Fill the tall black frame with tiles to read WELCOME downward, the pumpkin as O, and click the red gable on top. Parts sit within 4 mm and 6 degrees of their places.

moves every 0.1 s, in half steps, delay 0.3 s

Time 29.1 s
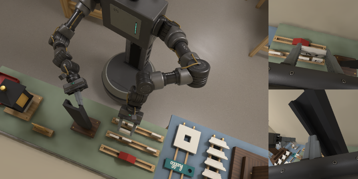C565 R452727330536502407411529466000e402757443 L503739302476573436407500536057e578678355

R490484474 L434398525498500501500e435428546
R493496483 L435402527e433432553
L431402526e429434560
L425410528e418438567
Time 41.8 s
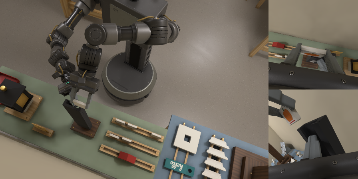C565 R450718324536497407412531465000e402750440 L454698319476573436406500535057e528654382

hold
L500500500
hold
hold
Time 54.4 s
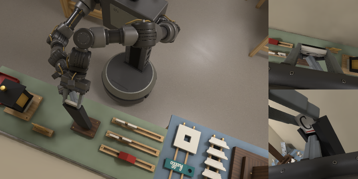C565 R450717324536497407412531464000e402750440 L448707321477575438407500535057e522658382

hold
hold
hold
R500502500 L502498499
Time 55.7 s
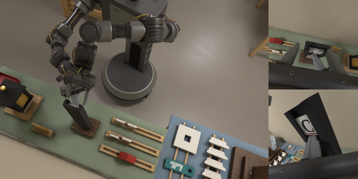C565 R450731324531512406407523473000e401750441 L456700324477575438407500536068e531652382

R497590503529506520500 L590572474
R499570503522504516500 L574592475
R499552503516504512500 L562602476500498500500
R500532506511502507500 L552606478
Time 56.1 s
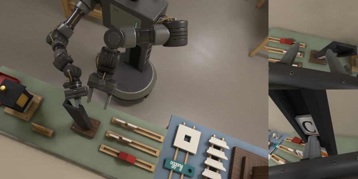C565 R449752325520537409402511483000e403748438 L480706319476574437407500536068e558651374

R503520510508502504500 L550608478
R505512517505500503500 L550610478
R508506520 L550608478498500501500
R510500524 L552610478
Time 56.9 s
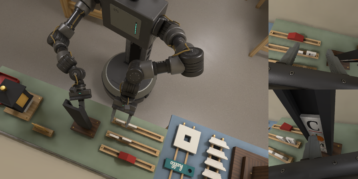C565 R450762329515549414401504485000e404749438 L501745310477574437406500535068e574671358

L531614486498500501500e533594477
L522610491
L515602493
L507576496
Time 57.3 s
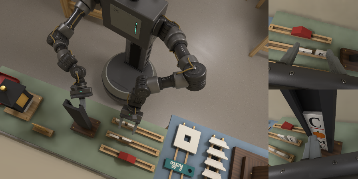C565 R451762331515549414401504485000e403749439 L511770306477574437406500535068e583694350

L502548499
L499520503
hold
hold
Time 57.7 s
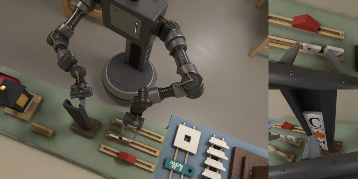C565 R451762331515549414401504485000e403749439 L513788305476573436406500535068e585706348

hold
L496508495
L495518489
L492532480
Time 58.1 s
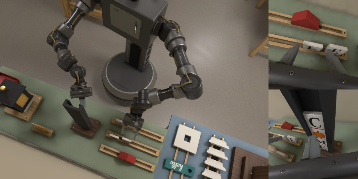C565 R451762331515549414401504485000e403749439 L513789305476573436406500535068e585706348

L492538473
L492536475
L495526483
L496514493
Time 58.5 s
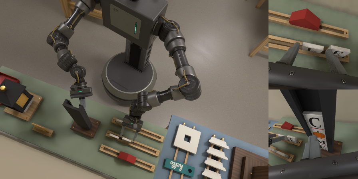C565 R451762331515549414401504485000e403749439 L512795301476573436406500535068e583710347

hold
hold
L500498500498500501479
hold
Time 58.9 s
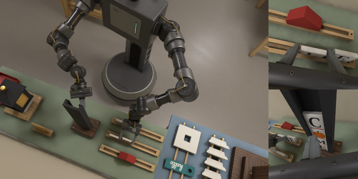C565 R451762331515549414401504485000e403749439 L511798299476573436406500535068e581713347

hold
hold
hold
hold
R502486499497500497500e501506502 L500486500
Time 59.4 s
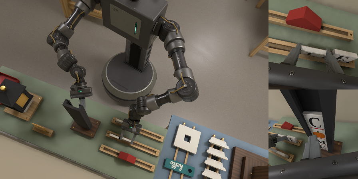C565 R451762331515549414401504485000e403749439 L511798299476573436406500535057e581713347

R501468497491498492500e499508504 L500470500
R503440497483494484500 L498438501e506460505
R501420497474492479500 L497412503e507440508
R501408497469492474500 L489390505
R502406499469492474500 L480384508502500499500
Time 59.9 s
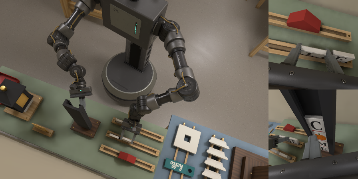C565 R451758331517545412401507484000e403750439 L511795299476573436406500535057e582711347

R503408497469492474500 L466384513
R503408497469490474500 L455386516
R501408497469490474500 L449386518e455426516
R499410496471492475500 L448386521e454424521
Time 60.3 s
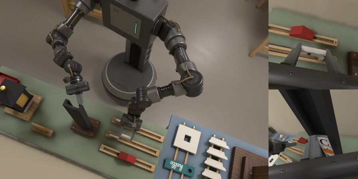C565 R452739330529521407405521475000e400752443 L507771300476573436406500535057e581696349

R496428489480494483500 L450388520e455426524
R493448479489496491500 L450388520
R490470474 L451388517
R490486474 L449388518
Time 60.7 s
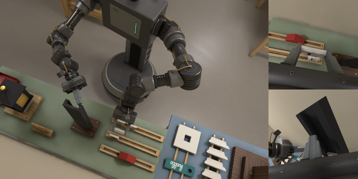C565 R452723329536500407411530466000e400754443 L499751304476573436406500535057e575685352

R493494485 L450390520e453436538
R498498494 L450390520e451424551
L450388520e450426555
L448388521498500501500e446428561
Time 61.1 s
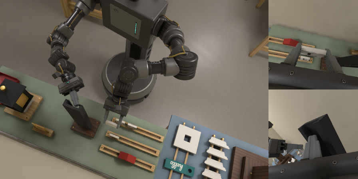C565 R450718324537497407412531464000e402751440 L489730307476573436406500535057e566673357

L440396523e436436564
L429408527
L410432532
L396460537
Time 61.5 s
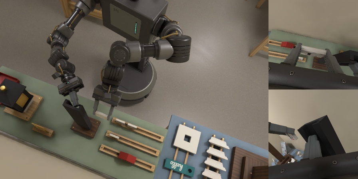C565 R450717324537497407412531464000e402750440 L477706311476573436406500535057e553655370

L394494535
L405514532
L430520524
L456514514
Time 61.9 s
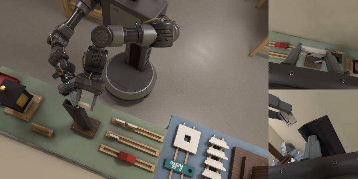C565 R450718324537497407412531464000e402750440 L461696317476573436406500535057e538652378

L481506506
hold
hold
hold
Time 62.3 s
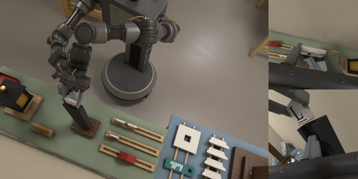C565 R450718324537497407412531464000e402750440 L448700321476573436406500535057e522656384

hold
L501502502
L501506502
L500510500
L500512500
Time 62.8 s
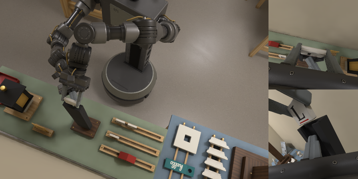C565 R450718324537497407412531464000e402750440 L448700321476573436406500535057e522656384

L500512500
L501510502
L500510500
L500512500502500499500
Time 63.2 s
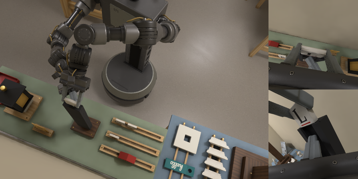C565 R450718324537497407412531464000e402750440 L448702321476573436406500535057e523657383

L500512500
L500512500
L500512500
L500512500
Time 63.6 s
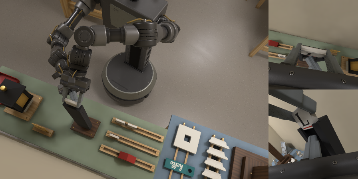C565 R450718324537497407412531464000e402750440 L448704321476573436406500535057e523658382

L500508500
hold
hold
hold
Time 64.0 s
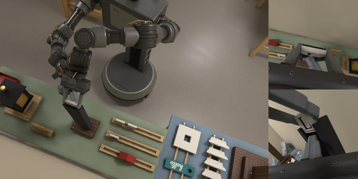C565 R450718324537497407412531464000e402750440 L448706321476573436406500535057e523658381

hold
L500500500500500500511
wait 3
R500506500503502501500 L501494504
R498520501506504505500 L505484509
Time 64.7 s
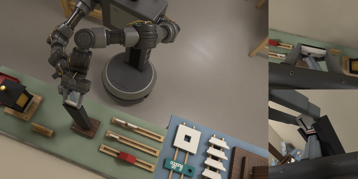C565 R450718324537497407412531464000e402750440 L448707321476573436406500535068e523659381

R498544501512506513500 L515472514
R499572503519508521500 L531464518e533462517
R499590503525510526500 L554466510e558454511
R499600503529510526500 L581476498e582460495
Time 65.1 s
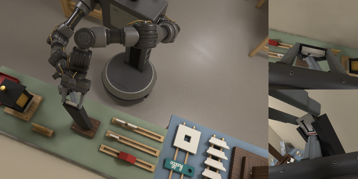C565 R450719324536499407411530465000e402750440 L448705322476573436406500535068e523658381

R498590501528510523500 L600496484
R500576500523508520500 L608514477
R501558502517506516500 L604536476
R502538506511504509500 L590560480
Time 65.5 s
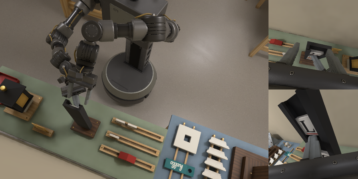C565 R449738325528521406405519476000e401749440 L460699324476573436406500535068e538650381

R504524511508502506500 L570584482
R505514517 L548600485
R507506523503500503500 L533610485
R508500527 L526612488500500500500
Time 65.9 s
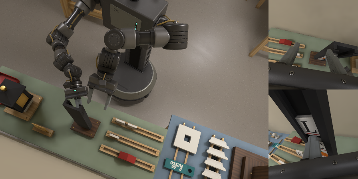C565 R450748325521533408402512482000e402749439 L479707319476573436406500535068e557653372

R507496523 L524612488
R504498513 L524612488
R501498504 L525614486
L523614487e506560465
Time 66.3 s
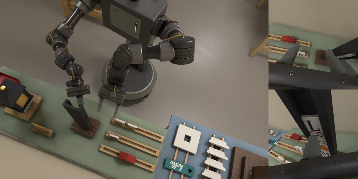C565 R451749330521535409402511482000e401750441 L486729317476573436406500535068e561663363

L524614488e506564465
L522610491e508574464
L520612492e508584464
L516616491e510600463
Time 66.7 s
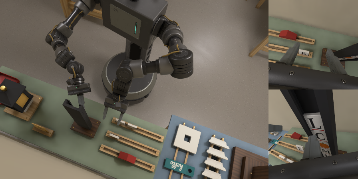C565 R451749331521535409402511482000e400750441 L490749314476573436406500535068e562673357

L512610492
R500500500 L508602498
L504580499
L501556502
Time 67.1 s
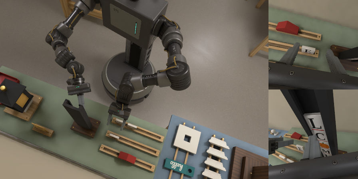C565 R451749331521535409402511482000e400750441 L494774312476573436406500535068e564694349

L500530500
hold
hold
hold
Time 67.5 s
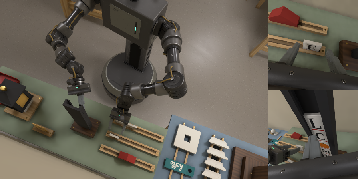C565 R451749331521535409402511482000e401750441 L495788312476573436406500535068e563703347

hold
L498508494
L495518485
L490532474
L488540468
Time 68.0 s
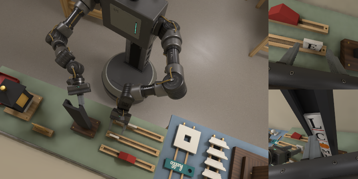C565 R451749331521535409402511482000e400750441 L495789312476573436406500535068e563703347

L489536470e497538497
L493526477e505538496
L496512489498500501500
hold
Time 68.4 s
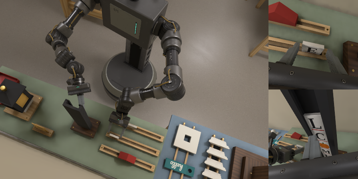C565 R451749331521535409402511482000e400750441 L493796306476573436406500535068e561709346

hold
hold
L500500500500500500479
hold
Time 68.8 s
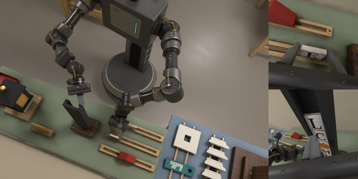C565 R452749331521535409402511482000e401750441 L492798304476573436406500535068e562712346

hold
hold
hold
hold
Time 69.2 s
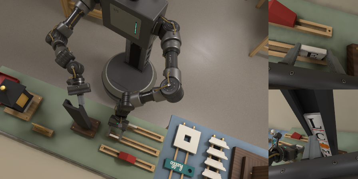C565 R452749331521535409402511482000e401750441 L492798304476573436406500535058e562712346

R500486500496498495500 L500486500
R502470499491496490500 L499472498
R502448499483494484500 L497444497
R504430499477492480500 L496420495
R501420497473492475500 L492398496
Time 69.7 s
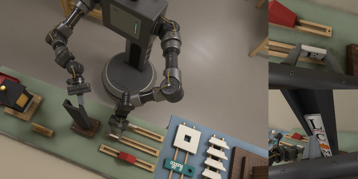C565 R451747330523532408403513481000e400750441 L492796304476573436406500535057e563711346

R501416497473490473500e504522507 L489388499e502428512
R501418497471490475500 L483384505498500501500e490424516
R499420496474490477500 L476382510494500502500
R496438487483494484500 L473386515494500502500
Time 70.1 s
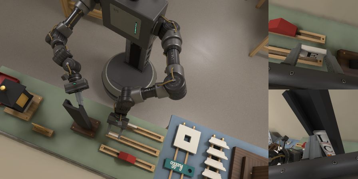C565 R452732330532513406407524472000e400753443 L491778303475573436406500535057e564700347

R493454477491498492500 L475386514494500502500
R492474473 L473384513494500502500
R490486476 L475386514492500502500e482434529
R493494485 L473386515492500502500e481432533
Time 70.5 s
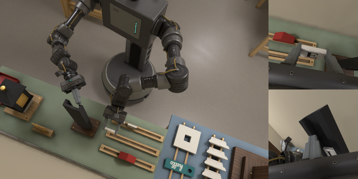C565 R452719327536497407412531465000e401752442 L486755306474570433407500536057e562687351

L473384515492500502500e482432535
L473384515494500502500e480424544
L473384515494500502500e479426548
L473384515492500502500e480432550
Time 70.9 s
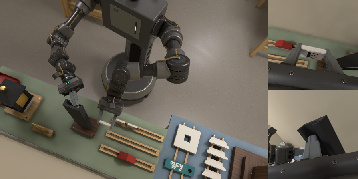C565 R450717324536497407412531465000e402750440 L482736308473567430407500536057e559677355

L471388515492500502500e477432555
L460394519493498504500e464436558
L445408526495500504500
L424434530494500502500
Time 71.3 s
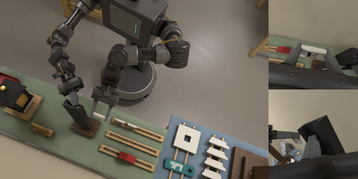C565 R450718324536497407412531465000e402750440 L476713311472563428407500536057e556663364

R498500501499500498500 L410464532492500502500
L405496532492500502500
L411514530494500502500
L436518522496500501500
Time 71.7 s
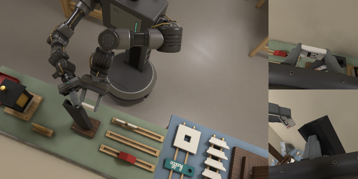C565 R450717324536497407412531465000e402750440 L462696316472559425406500535057e542653376

L461512514
R502500499 L483506507
hold
hold
